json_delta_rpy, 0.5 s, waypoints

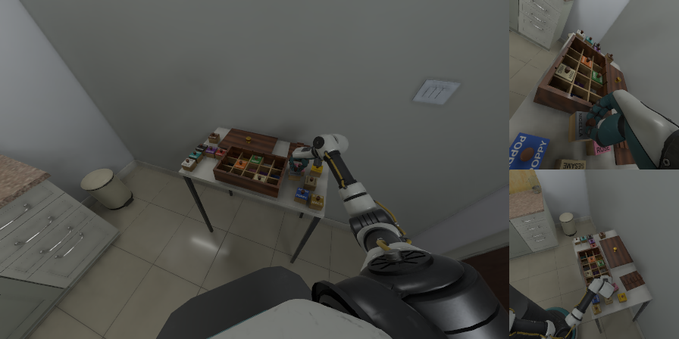R 515 -410 105, 5 2 -100, 82 56 5, 9, tips 15 34 124, 24 59 126, 7 57 125, -9 40 58, -21 40 53. Base. Camera 66 -33 699, 63 -23 -74, -35 -94 0

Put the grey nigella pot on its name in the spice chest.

{"arm": {"position": {"x": 27.5, "y": 74.4, "z": 75.5}, "rotation": {"roll": 0.4, "pitch": -0.2, "yaw": -2.8}, "grip": 0.00, "thumb": {"thumb_x": 1.0, "thumb_y": 11.1, "thumb_z": -4.1}, "index": {"index_x": -1.4, "index_y": -6.3, "index_z": -2.0}, "middle": {"middle_x": -0.3, "middle_y": -5.2, "middle_z": -2.2}, "ring": {"ring_x": -1.0, "ring_y": 1.6, "ring_z": -2.0}, "little": {"little_x": 0.2, "little_y": 0.6, "little_z": -0.9}}, "base": {"forward": -0.1, "left": 0.1, "turn_left": 0.0}}
